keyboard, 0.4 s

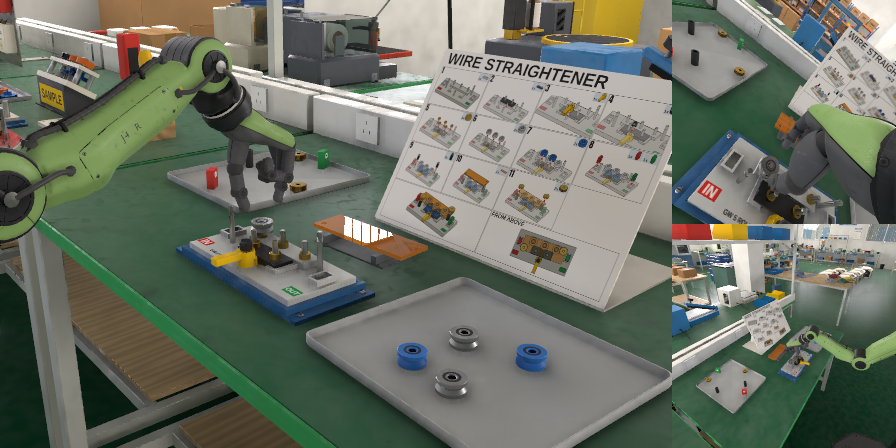R -102 330 981, -1 100 1, 74 0 67, 26, tips 15 19 124, 15 76 125, 6 43 70, -10 41 61. Base. Camera 423, 0 35 94, 100 -1 0

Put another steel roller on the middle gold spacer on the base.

> d39 r23 s65 e14 middle 0 0 2 ring -1 -1 4
